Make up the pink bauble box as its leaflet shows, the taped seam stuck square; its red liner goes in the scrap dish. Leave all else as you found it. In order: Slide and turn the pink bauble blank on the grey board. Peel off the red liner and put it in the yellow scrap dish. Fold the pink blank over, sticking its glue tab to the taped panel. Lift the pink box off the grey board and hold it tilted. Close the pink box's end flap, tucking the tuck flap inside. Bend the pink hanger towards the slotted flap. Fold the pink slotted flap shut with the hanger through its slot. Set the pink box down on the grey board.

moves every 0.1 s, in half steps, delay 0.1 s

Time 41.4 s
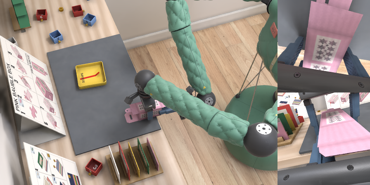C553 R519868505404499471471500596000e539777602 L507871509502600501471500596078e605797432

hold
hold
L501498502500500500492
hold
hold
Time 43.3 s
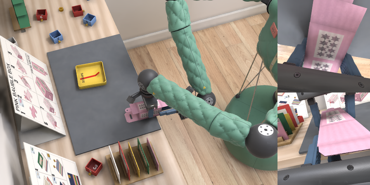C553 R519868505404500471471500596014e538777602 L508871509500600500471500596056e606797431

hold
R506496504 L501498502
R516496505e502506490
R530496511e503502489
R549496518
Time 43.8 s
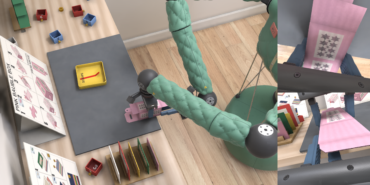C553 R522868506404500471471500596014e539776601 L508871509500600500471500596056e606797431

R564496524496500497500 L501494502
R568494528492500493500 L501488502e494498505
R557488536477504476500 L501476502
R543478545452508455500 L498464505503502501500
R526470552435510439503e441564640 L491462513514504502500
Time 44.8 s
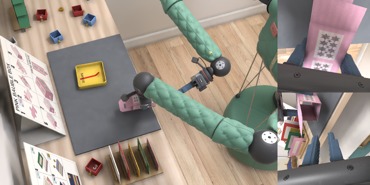C553 R540858524418544463512575564018e525796644 L501861515497595532482468593056e608802428

R495466530433524431500e502594618 L468478530549516509500
R492468524438530431500e507586597 L471476531547516508500
R489470519441538429503e509582574 L475480526539514507500e485548510
R487472514448544428500 L483486520528510506500e481556516
R484472508454546427500 L492486511515504503500e486544512
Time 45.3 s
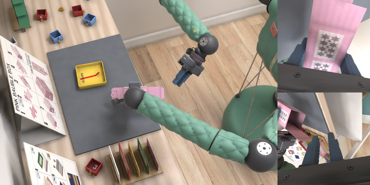C553 R538851530441564451572569505021e526818673 L493856522498574567497433574056e607817428

R481478503460550426500 L500498504507502501500e488528511
R479482499465554423500 L501498502
R478474496469554426500
R480482497471554425500
R479480495471554425500
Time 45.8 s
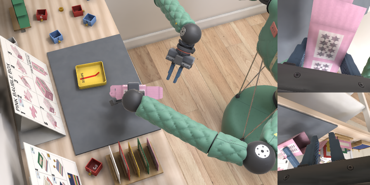C553 R532845530467579448586503450021e528832677 L492855523499571571499429571056e607822428

R478478493471554425500e508554498
R478476491472556422500e509554500
R478476491474554426500e511556499
R479476490474550430500e513558498
R483480493477542442500e512550501
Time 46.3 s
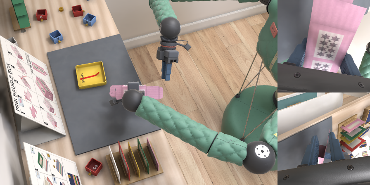C553 R526840528494577437533442426021e530846677 L492855523499571571499429571056e607822428

R489484497484530459500
R495488498491516478500
hold
hold
hold
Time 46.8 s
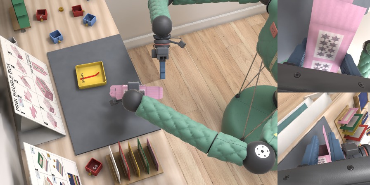C553 R523837526501571429501429429021e531853678 L492855523499571571499429571056e607822428

hold
hold
R502498504 L500498504
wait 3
R501502497
R500510491
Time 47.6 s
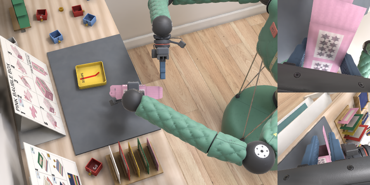C553 R523837527501571429502429429021e532853678 L492855523499571571499429571056e606822428

R500520482500502500500
R500526473
R502528472
R501524475
R501516484
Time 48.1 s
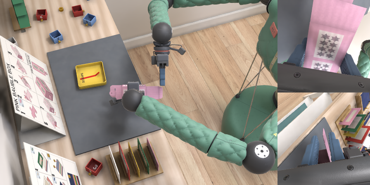C553 R523843521501571429501429429021e531856674 L492855523499571571499429571056e606822428

R502508490498500501479
R503502496
hold
hold
R501498502501500502500
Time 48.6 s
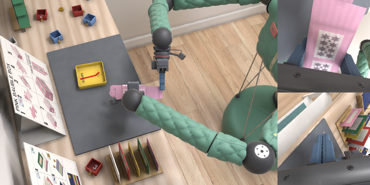C553 R523846518501570429501429430000e532858672 L492855523499571571499429571056e606822428

R500498504501490511500
R501500506500478522500
R499504512499462538500
R498508514499448555500
R496508513500440561500
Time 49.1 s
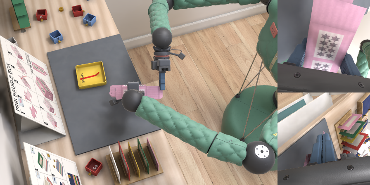C553 R523847519501570429524431432000e532857674 L492855523499570571499429570056e606822428

R495508512500436565500e500488518
R493508513500436565500
R490506512500436565500
R489506510500436565500
R488504508500436565500
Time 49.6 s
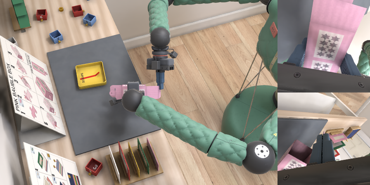C553 R521850522501570429587464465000e532854679 L492855523499570571499429570056e606822428

R488502508500436565500
R488500506500436567500
R488500504500436565500
R488498504500440561500e497490499
R492498502499454547500e497490499
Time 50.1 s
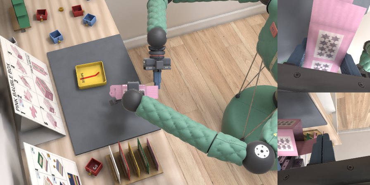C553 R517851524501570429595522523000e532851681 L492855523499570571499429570056e606822428

R495496503498470532513
R499498503499486516500 L504496503498500501500
R501498502
hold
R503496501
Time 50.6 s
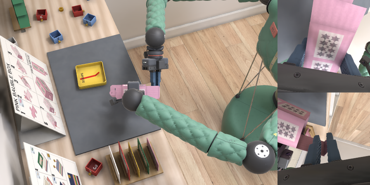C553 R516852524500570429578544544013e532849682 L492855524499571570499430571056e607822428

R504490507500506496500
R505482513501512488503
R506468521501520479500
R511456521501524475513
R515454499500518482500
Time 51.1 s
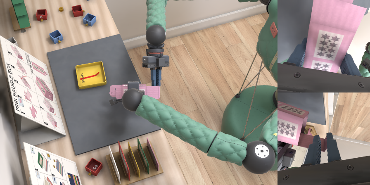C553 R517848526500571429585537537016e532848684 L492855524499571570499430571056e607822428

R519460475500508491504
R519472470
R512482480
R505488493
hold
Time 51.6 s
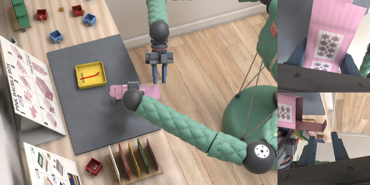C553 R520840522501571429591529530030e530844679 L492855523499571570499430571056e606822428

hold
hold
R504506494
R504516487499500503500
R504526482498492510500
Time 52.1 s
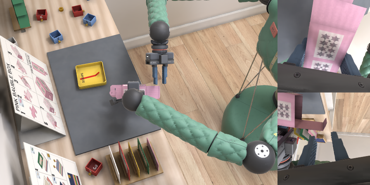C553 R520841521501571429591529530030e530844678 L492855524499571570499430571056e607822428

R503530487499480521500
R500532504499462538500
R496528522499448552500e507510523
R489526530499442559500e508504534
R484524531499442559500
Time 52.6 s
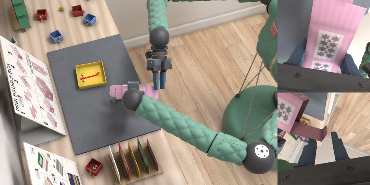C553 R520849522500571429564554554030e531847679 L492855524499571570499430571056e606822428

R485518523500452549500
R486512516499464538500
R488504506499474525500
R490500503499480521500
R491498500499476525500
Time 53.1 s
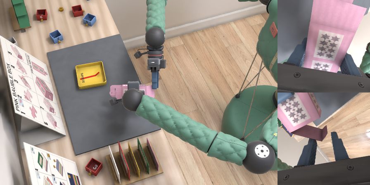C553 R515853526500570429519570569030e532847685 L492855524499571570499430571056e607822428

R492498502499472530500
R491496500499476525500
R490494498499484516500
R492492497
R494492496500500500494
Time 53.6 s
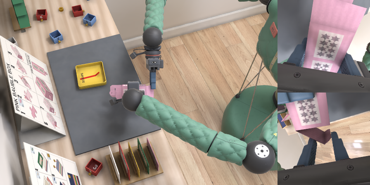C553 R513853526500570429490571570031e532847685 L492855523499571570499430571056e606822428

R499494498
R504496503500502500490
R505500504501500502500
R505500504500496504495
R505502504499494507500
